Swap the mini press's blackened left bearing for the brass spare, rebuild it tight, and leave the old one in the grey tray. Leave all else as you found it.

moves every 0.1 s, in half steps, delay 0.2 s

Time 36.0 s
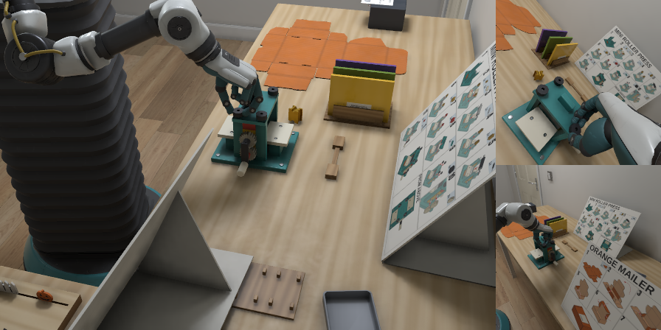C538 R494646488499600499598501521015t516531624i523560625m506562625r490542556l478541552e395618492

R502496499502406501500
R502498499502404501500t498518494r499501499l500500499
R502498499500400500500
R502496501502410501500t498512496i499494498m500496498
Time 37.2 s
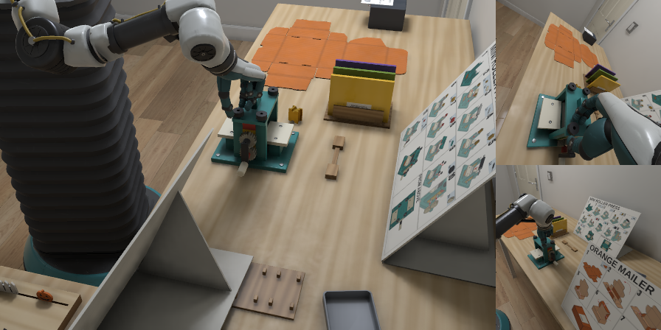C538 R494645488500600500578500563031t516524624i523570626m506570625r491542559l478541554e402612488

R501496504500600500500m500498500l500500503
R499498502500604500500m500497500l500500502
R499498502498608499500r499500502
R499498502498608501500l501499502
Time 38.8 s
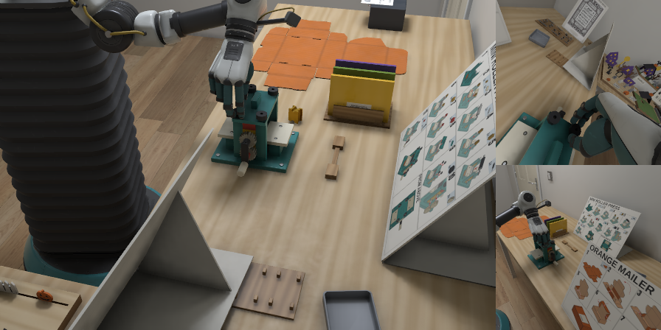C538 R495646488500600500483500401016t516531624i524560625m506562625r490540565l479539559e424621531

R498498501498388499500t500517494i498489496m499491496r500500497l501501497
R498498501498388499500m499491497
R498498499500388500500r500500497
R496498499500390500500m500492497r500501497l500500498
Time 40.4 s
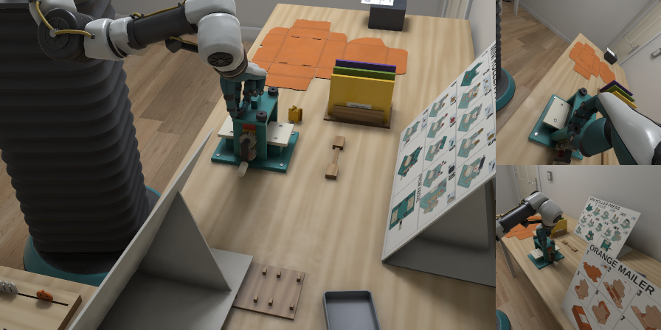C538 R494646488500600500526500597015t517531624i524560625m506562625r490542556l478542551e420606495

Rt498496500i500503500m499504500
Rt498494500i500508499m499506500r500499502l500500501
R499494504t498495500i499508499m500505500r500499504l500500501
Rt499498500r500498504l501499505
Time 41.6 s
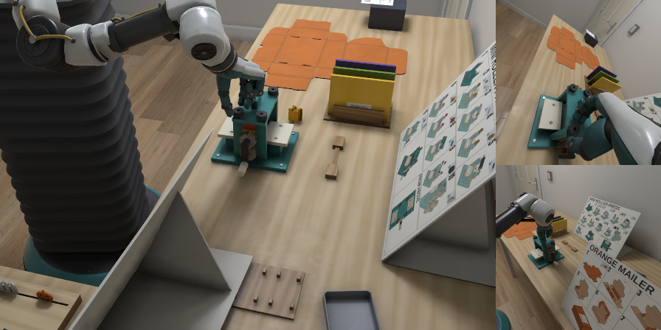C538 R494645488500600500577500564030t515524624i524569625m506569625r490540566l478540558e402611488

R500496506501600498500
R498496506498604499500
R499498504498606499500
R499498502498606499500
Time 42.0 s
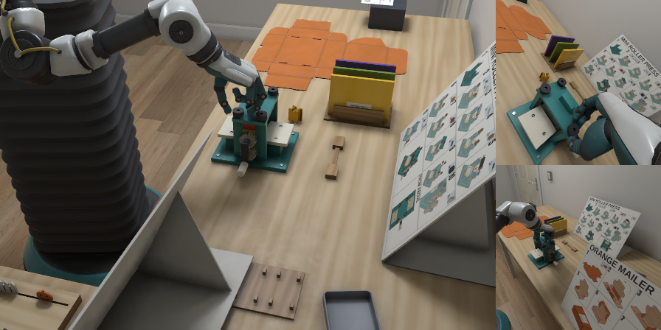C538 R495645488500600501600500504030t515524624i524569625m506570625r490540566l479539559e394618492

R500498500498606501500
R499498502498610501500
R499498504499612502500t500504501i500496501m500495500
R499498504499612504500
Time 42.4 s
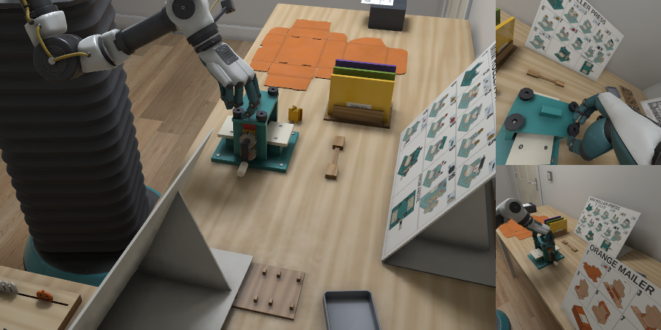C538 R495645488501600501565500424030t515524624i524569625m506570625r490540566l479539559e405628519

R499496502499614504500t500505500i500495500m501495500
R499496502497612503500t500506500i500493500m500495500
R499496502498596501500t500506500i500493500m500495500
R497498503498556501500t501501500i500494500m500494500
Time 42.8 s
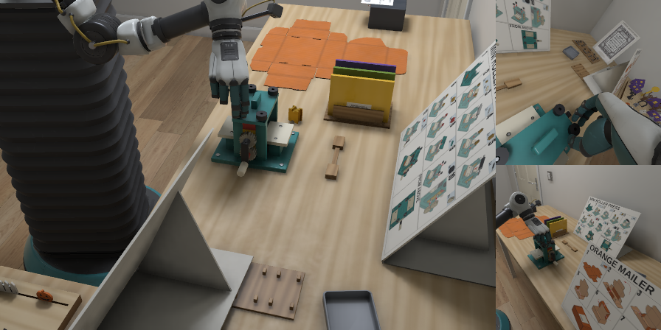C538 R495646488501600501487501401020t514529625i524563626m506563626r490540566l479539559e423621531

R495502503499506502500t501505499i500498499m500497499
R495502503501446502500t501512496i499496498m500494497r500501499l500500499
R497500503502404501500t502520494i498494498m499492496r500500497l500500497
R495500503500388500500t501522493i498491497m499491496l501500497
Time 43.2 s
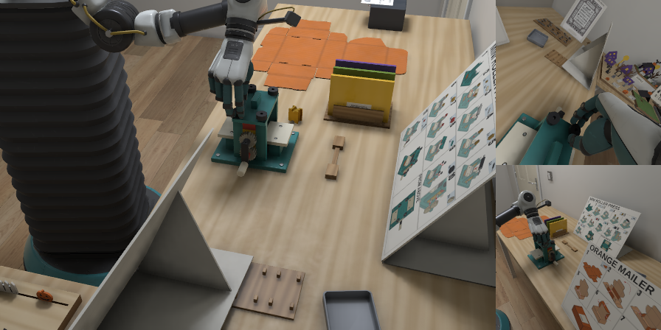C538 R495646487500600500472500404016t515529625i524560626m506562626r490540566l479539559e427618531

R496500501500386500500t500520493r500500497
R496500501499388502500m500491496r500500497l501501497
R496500499498386499500t499520493
R496498499498390499500r499500497l500500498
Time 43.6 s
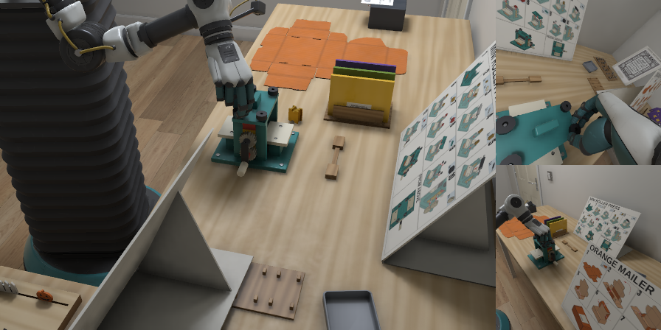C538 R495646488500600501559501419014t517531625i524560626m506561625r491540562l480539556e407628521

R496498499500392500500t498520493m500492497r499500497l500500498
R498500499500390500500
R498498499500392500500
R498498499500396500500r500501498l500501499
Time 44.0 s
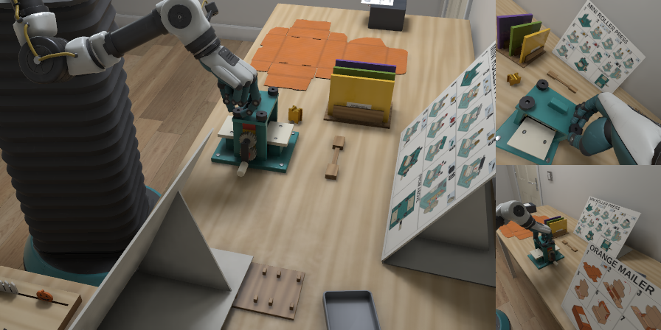C538 R495646488499600500599501487014t517531625i524559625m506561625r490540558l479540553e395623499

R499500498501398498500
R501500498502400499500
R501498498500402500500t497519493r500502499l500501499
R501500498500402500500
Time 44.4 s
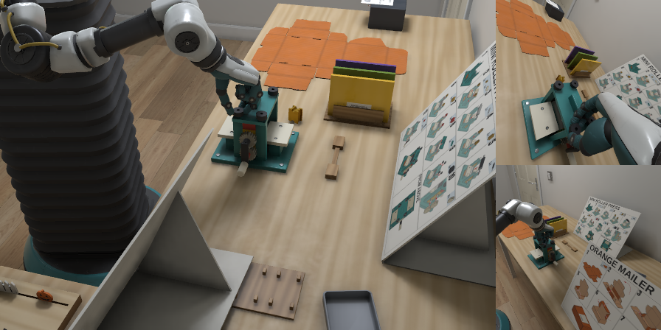C538 R494646488499600500582500558014t516531624i524560625m506562625r490541557l479541552e400612488

R502500499500398500500
R502498501501416498500t498509497i499495498m500495498
R501492502501452498500t500499500i500499500m500499500r500499500l500499501
R502492501500504500500t500498500i500502500m500502500
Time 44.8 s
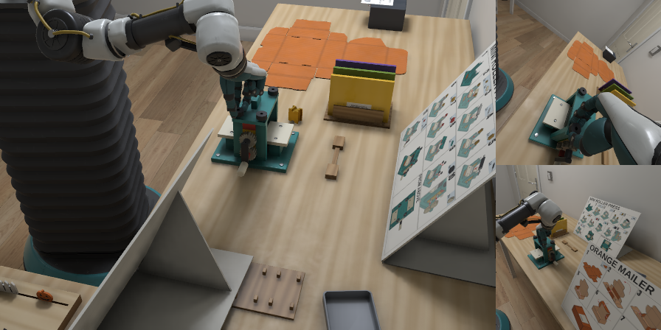C538 R494646488500600500527500596015t516532624i524560626m506562626r490542556l478542551e419606495

R502494499498558499500t500496500i500504500m500504500
R498494499498590499500t499493500i500509500m500508500r500499502l501500502
R497494503501598498500t499495500i499508499m499508500
R501496504501598498500i499507499m499508499r500499506l501499505
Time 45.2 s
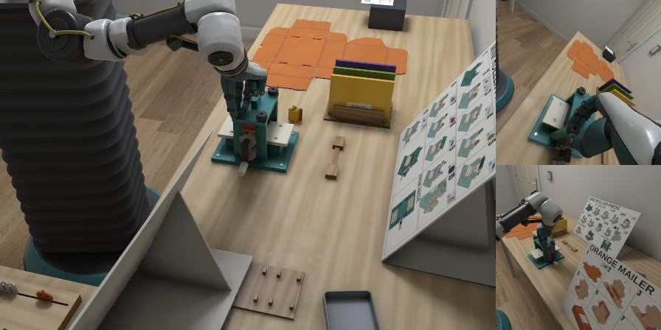C538 R494646487499600500548501588021t516528624i524564626m507564626r490541557l478541552e415607492

R503496505500596500500t499500500i499501500m500501500l500499503
R502498507500596500500i500499500m500499500r500500503l500500503
R500498506498600499500r500500502l500500502
R499496504498604499500r500500502
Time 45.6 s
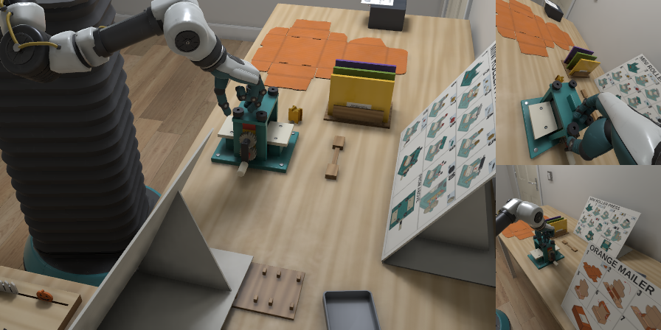C538 R495645488499600501597501525032t515524624i523571625m506571625r490540562l478540557e395616490

R499496502498606499500i500499500m500499500l500500502
R499498502498608499500r500500502l500500501
R499500502498610501500
R499500502499610502500t500502500i500499500m500498500l501499501
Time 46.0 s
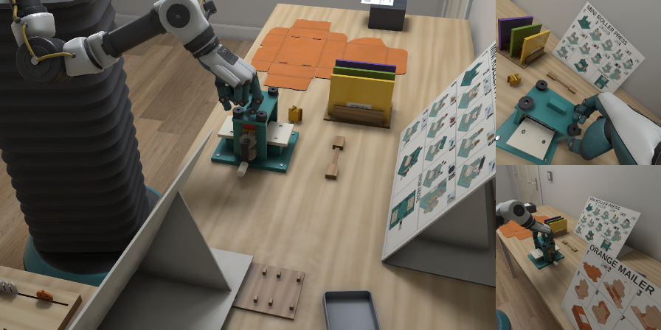C538 R495645488501600501591500458030t515524624i524570625m506570625r490540564l478540559e397625504

R499498504499612502500t500505500i500496500m500495500
R499498504499612504500t500505500m500495500
R499496504499612504500t500505500i500496500m500495500
R499496504499610504500t500499500i500496500m500495500
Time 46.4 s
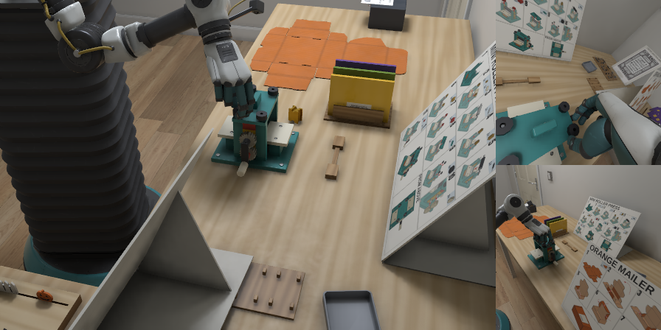C538 R495645487501600501521501402023t515528624i524566625m506565625r490540566l479539560e415626528

R499498504499580502500t500499500i500496500m500495500
R498500501499538502500i500496500m500497500
R497502503499480502500i500496500m500500499
R497500503499426502500i500496500
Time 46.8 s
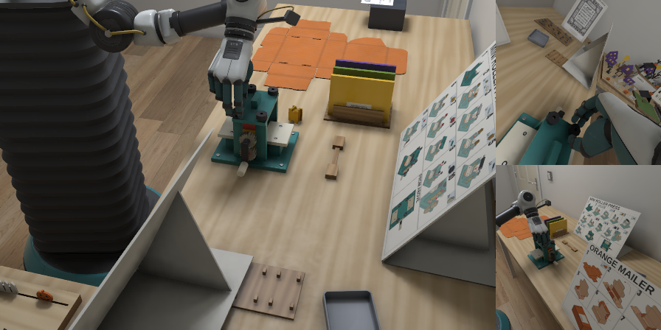C538 R495646487501600500464500407019t515527625i524562625m506562626r490540566l479539560e428618531

R496498505500396500500i500495500
R497496503500388500500t501507498i499498499m500497499
R499498504500388500500t501514496i499494497m500493498r500501498l500500498
R499498502500390500500t502519494i498491496m500490497r500500497l500500497
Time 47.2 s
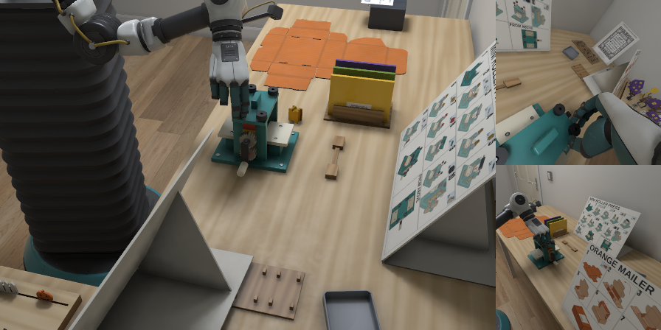C538 R495646487500600500530500405018t515528624i524560626m506562625r490540566l479539560e413627527

R499496502501390498500
R499496502502392499500t501518495r500500497l501500497
R499496504502392501500r500500497
R499496504502392501500l501501498
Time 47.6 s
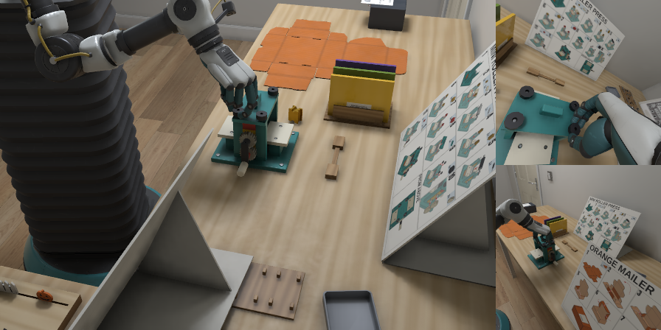C538 R495646488500600499590500456015t516530624i524560625m506560625r491540562l479539557e398627508

R498496501502394499500r499500497l500500498
R498496501502400499500
R498496501502404501500t500517495m499492496r500501497l500500498
R499496502502406501500
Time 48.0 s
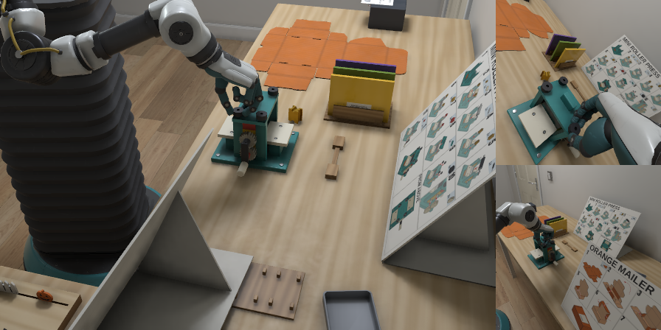C538 R495646488500600499597500525015t516531624i524561625m506560625r490540559l479539554e395618493

R499496502502402501500
R498496499502402501500r499501499l500501499
R498496499502404501500t500513496i499492498m500493497
R499492504501432502500t499504499i499496499m500498499r500501500
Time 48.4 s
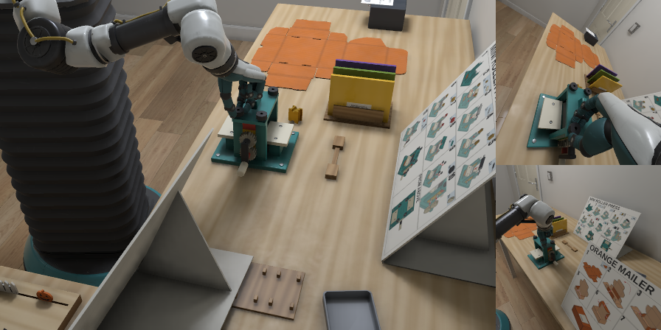C538 R495646488501600499549500587014t516531624i524561625m505560625r490541557l479540552e411609491

R499490504501468502500t499498500i499500500m500501500r501499500l500499501
R498490501t499497500i500503500m500503500
Rt499495500i500504500m500505500
Rt499494500i500507499m501508500r500499502l500500502
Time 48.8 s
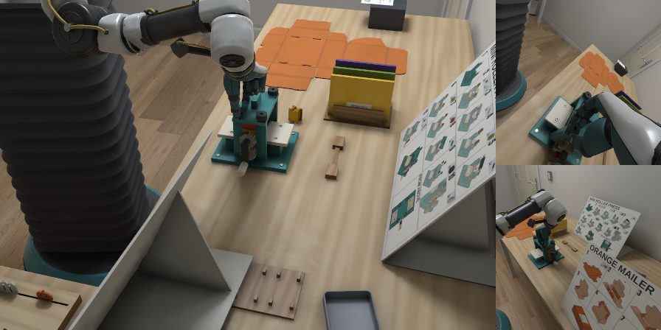C538 R495646488500600501519499598019t516529624i524563626m505562625r491540557l478540553e422604496

Rt500496500r499501505
Rt500499500i500503500m501504500r499501505l500500504
R497496503m500501500r500499504
R498496501498518499500r500499503l500500503
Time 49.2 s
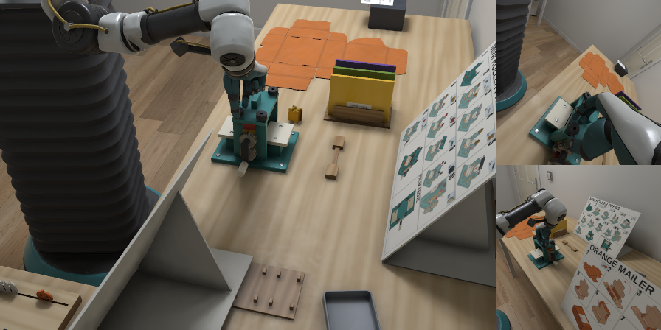C538 R495645488500600501520500598031t515524624i524570625m506569625r490541561l478539555e422604496

R498498501498558499500r500500502l501500502
R496496501500590500500r500500502
R496496499501598498500r500500502l501500502
R502500499500600500500
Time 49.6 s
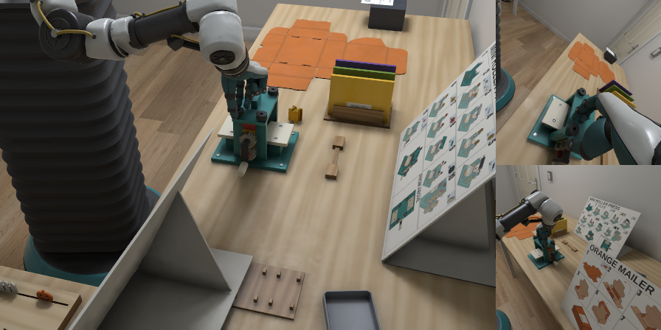C538 R494645488499600500554500584030t515524624i524569626m508569625r490540564l479539558e410609490

R503500503500598500500
R503496505499598498500
R500496506499600498500
R499496504500604500500
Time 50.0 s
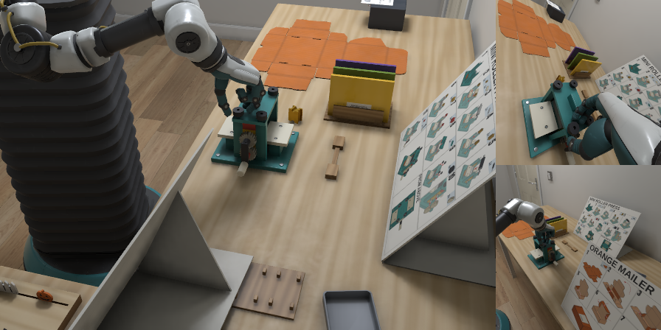C538 R495645487499600500594501535030t515524624i524569626m506569625r490540566l479539560e397613488

R499498502500608500500
R499498502498606501500
R499498502498606501500
R499498502498610501500t500501500i500498500m500499500
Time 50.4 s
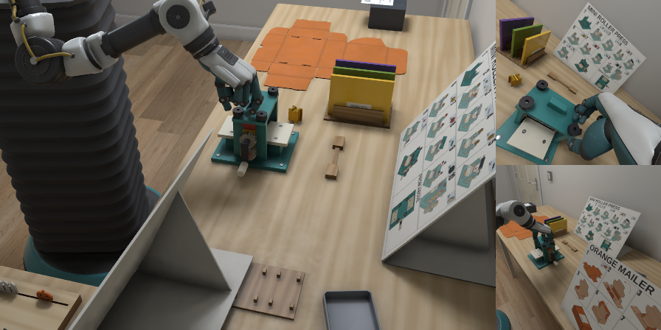C538 R494645488500600501587500451030t515524624i524569626m506569625r490540566l479539560e399627509

R499498502497612503500t500505500i500494500m500496500
R501496504497614503500
R501496504498612501500t500504500i500494500m500495500
R499496504499612502500t500499500i500494500m500495500
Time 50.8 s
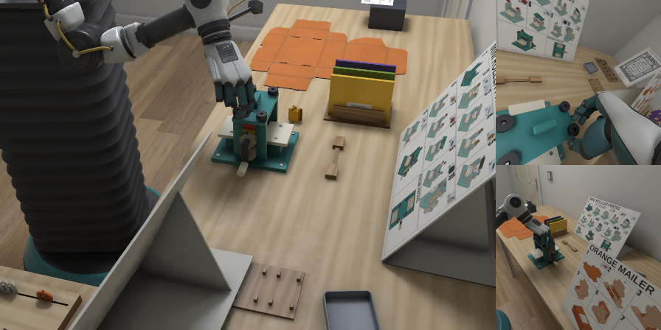C538 R495645488501600501523501403023t515528624i524564626m506566625r490540566l479539560e415626527

R498498501499586502500t500499500i500494500
R498500501499544502500t499500500i499498500m501500500
R495500503499486502500t500508498i499497498m500497498r500501499l500500499
R496498505499430502500t501515496i498495497m500494497r500500497l500500497
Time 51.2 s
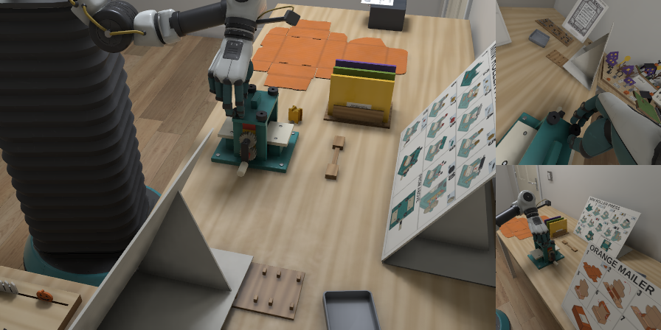C538 R495646487501600500464500407019t515527624i524559626m506563625r490540566l479539560e428617531

R497498503500398500500t502517495i498492497m499493497
R495496503500388500500t501516495i498491497m500492497r500500497l501500497
R496496501500386500500t500516495i499490497r500500497l501501498
R498496499500388500500t498515495r500500497l501501498
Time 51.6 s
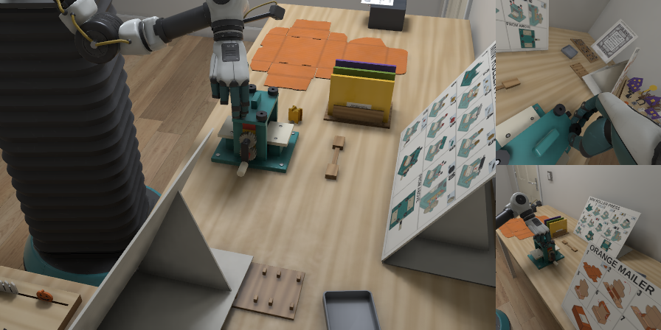C538 R495646488500600500527500404015t517531624i523560625m506562624r490540563l479539557e414626527

R498496501500388500500t498516495r500500497l500500498
R498496501501390498500r500500497l500500498
R498496501501390498500
R498496499501392498500r500501498l500501498
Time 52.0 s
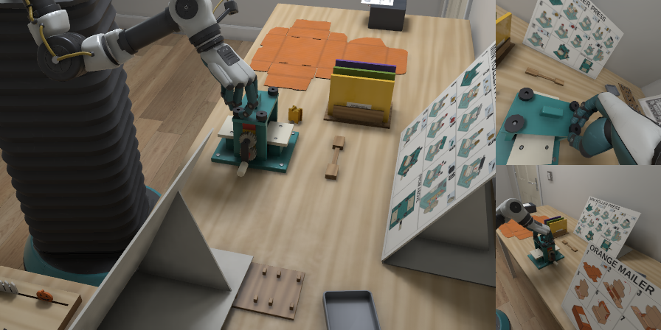C538 R495646488499600500589501455015t517531624i524559625m507562624r491540559l479540554e399627509

R498496499501394498500
R498496499500400500500
R498496499502402501500t498516495r499501499l500501499
R499496498502402499500
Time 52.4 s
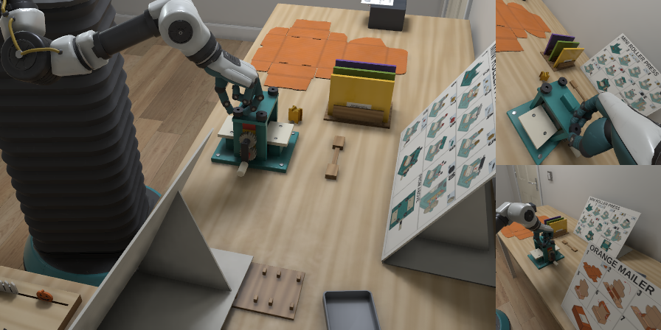C538 R494646488500600500598500522014t517531624i524559625m507562624r491541558l479541552e394619493

R501496498501402498500
R501498498500400500500t498516495r500501499
R501496498500402500500t498513496i498492497m499494498
R499494502502428501500t498505498i499495498m500499499
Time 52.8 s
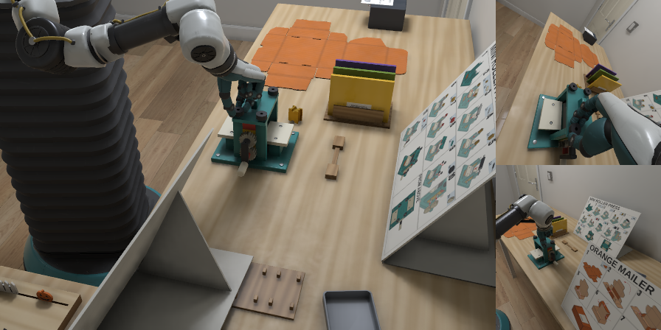C538 R494646488500600499558500581014t517531624i525560625m506561624r490541557l478542551e405611489

R499492502500468500500t499499500i500499500m501500500r500499500
R500492500498522499500t499497500i500502500m501503500
R499492498498572499500t499496500i500504500m501505500
R498492499500594500500t498494500i500509499m500507500r500499502l500498502
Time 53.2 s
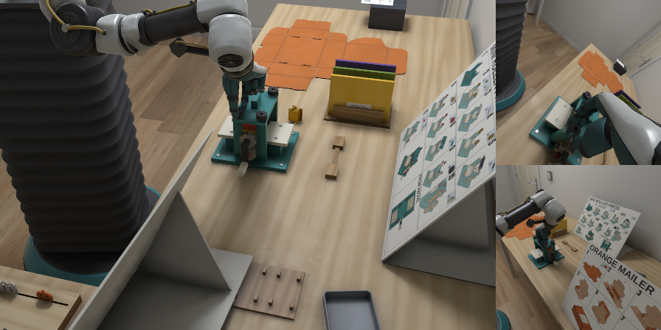C538 R495646488500600500530500595018t517529624i525561626m507563625r490541556l478542551e418606494

R499494502501598498500t499496500i499509499m499507500r500501505l501498503
R503498505500598500500i498508499m499507500r500499505l501498506
R503498505500596500500i499502500m499501500
R503498505501596498500i500498501m499498501r500500502
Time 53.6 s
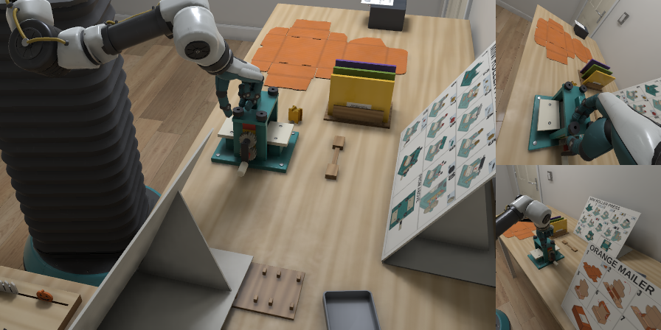C538 R494645487499600500585501553032t516524624i524571625m507571625r490541561l479540555e399612488

R499496504499602498500r500500502l500500502
R499496502498606499500r500500502l500500502
R499498502498608501500r500500502
R499498502499606502500r500500502
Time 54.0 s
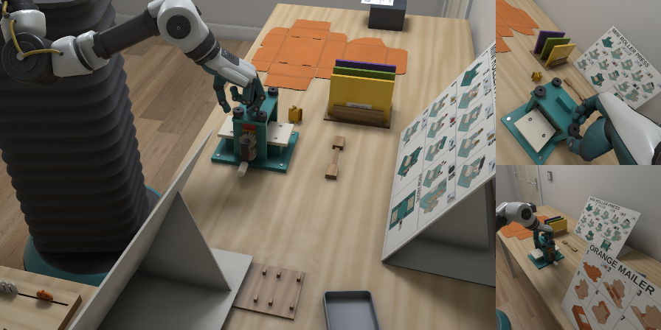C538 R495645488500600501600500490031t516524624i524570626m506570626r490540563l479539558e394620494

R499498502499608502500r500500502
R499498502498612501500t499503501i500494500m500494500
R501498504497612503500
R501498504499612504500t500504500i500494499m500494499
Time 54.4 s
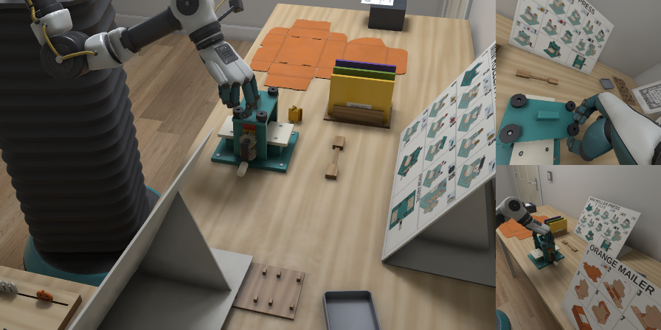C538 R494645487501600501554500416029t515525624i524568626m506568626r490540566l479539559e408628522

R499496504499612502500t500506500i500494500m500494500
R497496503498606501500t500506500i500494500m500495500
R497498503497570503500t500500499m501500500
R497500503499522504500t501504499i499498499m500496498
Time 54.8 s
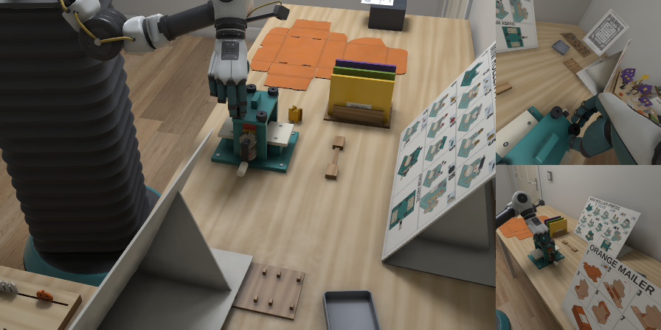C538 R495645488501600500475500403017t515529625i524560626m506562626r490540566l479539559e425620531

R497502503501462502500t502512497i499496498m500493497r500500498l500500499
R497500503502414501500t502518495i498494497m499490496r500500497l500500497
R497498503500392500500t502520494i498492497m499490496l501500497
R498498501500386500500t500519494i498491497r500500497
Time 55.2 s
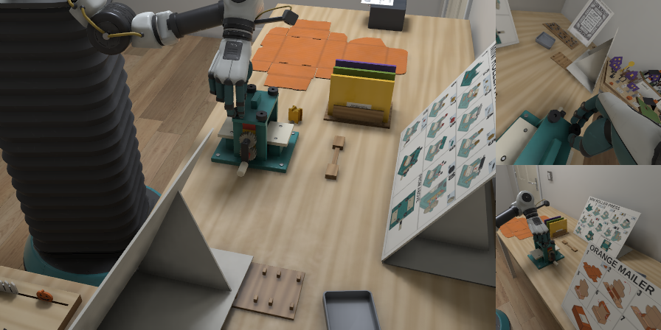C538 R495646488500600500484500401016t516530624i524559625m506561625r490540565l479539559e425619531

R498498501500386500500r500500497l501501498
R498498501500386500500l500500498
R498498501500390500500r500500497l500500498
R498498501501390498500t498519494l500500498
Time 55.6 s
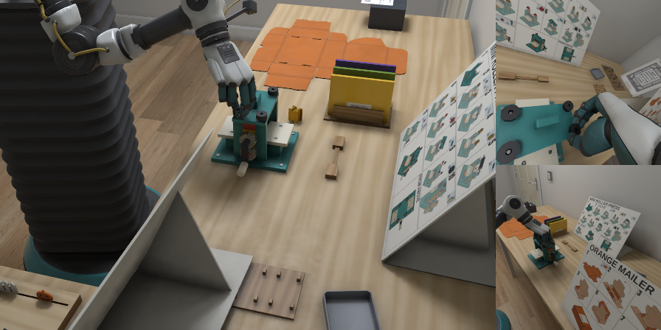C538 R495646488500600500570500429014t517530624i524559625m506560625r490540561l479540555e404628518

R498498501501392498500r500501497l500501498
R498498499500392500500
R498500499500396500500
R498498499502398499500r499501499l500501498
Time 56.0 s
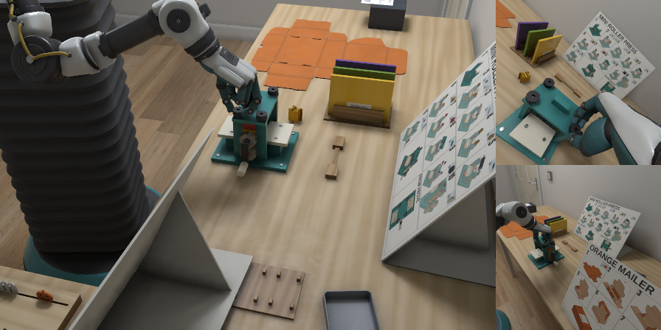C538 R495646488499600500600501500014t516531624i524559625m506561625r491541558l479540553e395620496

R499498498502400501500
R499498498500402500500
R501500498501402498500t498518494r500501499
R501500498500400500500
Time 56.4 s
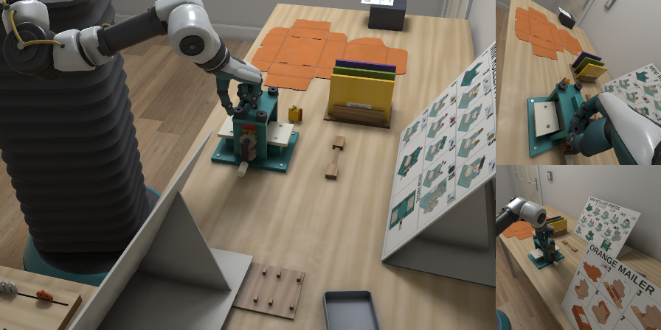C538 R494646488499600500574501567014t516531624i524560625m506561625r490541557l478541551e403611489

R501498498500410500500t498512496i499494498m500494497
R500496500502442501500t499503499i500498499m500499499
R500492500502476501500t500498500i500501500m500501500r500499501
R500492500500492500500t500496500i500503500m500503500
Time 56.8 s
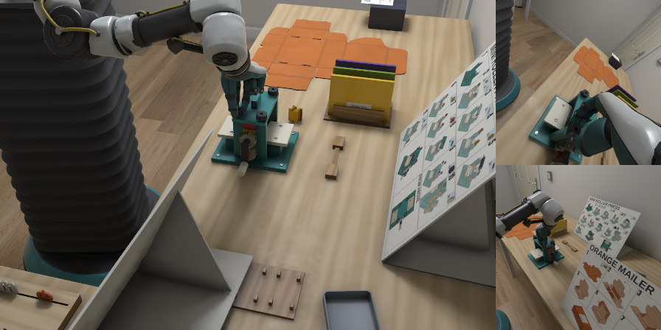C538 R494646488500600500523500597016t516530624i524560625m506561625r490542556l478541551e421605495

R499494502t499493500i500507500m500506500l500500501
Rt498493500i499508500m500507500r500499504l501498503
Rt499497500m500505500l500498505
Rt499500500i500502500r500499507l500499503
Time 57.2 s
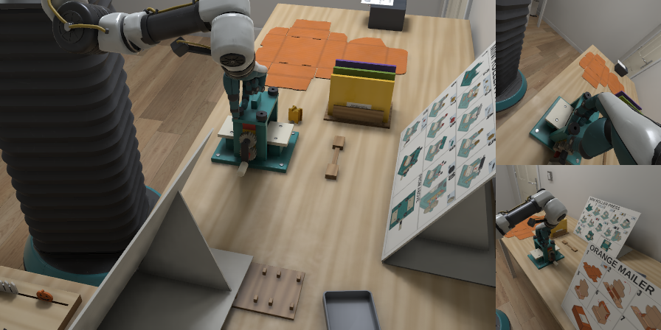C538 R495646488500600501520500598028t516524624i524567626m506568625r490541558l478541552e422604496

Rl500500502
R498496501498530499500r500501503l500500502
R498498499498572499500m501500500r500500502
R494496500500594500500l500500502
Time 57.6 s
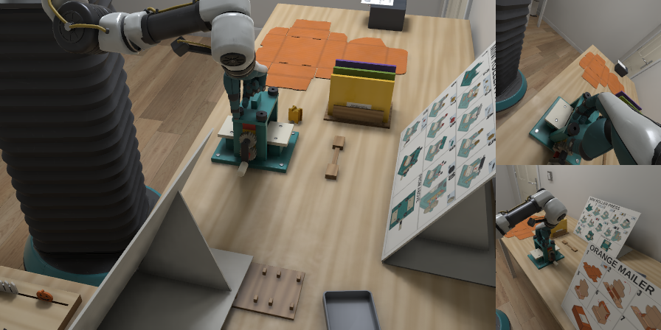C538 R495645488500600500522500597031t515524624i524570626m506570625r490540564l478540555e422604496

R498496499501598498500m499498500r500500501
R504500501501600498500l501500502
R503500503500598500500
R501498504500598500500
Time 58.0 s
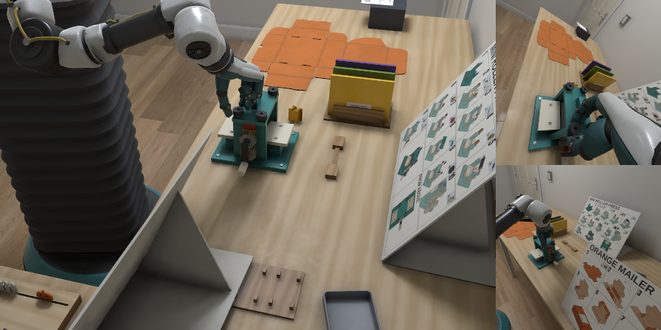C538 R494645487500600500584500555030t515524624i524569626m507569625r490540566l478539558e399612488

R499496504498602499500l500500501
R499496504498606499500
R499496504498606499500
R499498502498608501500
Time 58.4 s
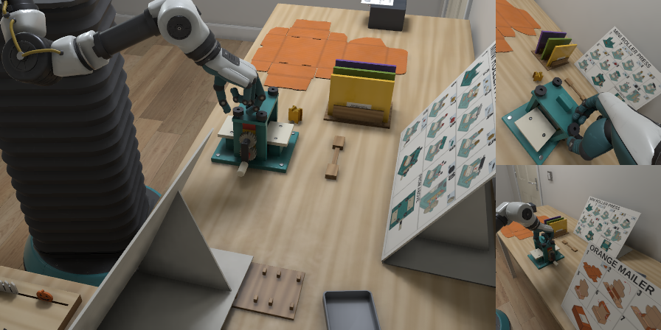C538 R494645488500600501598500483030t515524624i524569626m507569625r490540566l479539559e395623499

R500498500498608501500
R501498502498612501500t500505500i500495500m500495500
R499498504497612503500i500494500
R499498504499612504500t500505500i500494500m500495500
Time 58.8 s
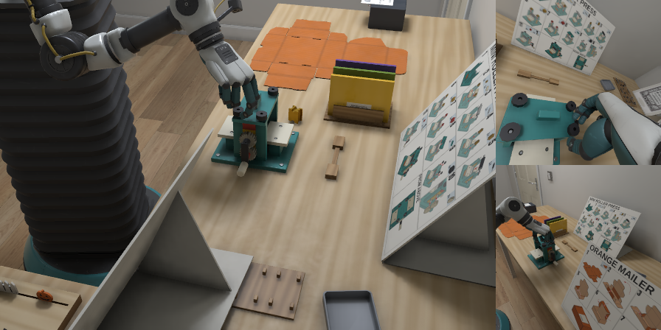C538 R495645487501600501564500423030t515524624i524569626m507569625r490540566l479539560e403628516

R499496502499612502500t500504500i500494500m500494500
R499496502498608501500t500501500i500494500m500495500
R497498503497574503500t500499500i500494500m500494500
R497500503t501504499i499498499m500497498
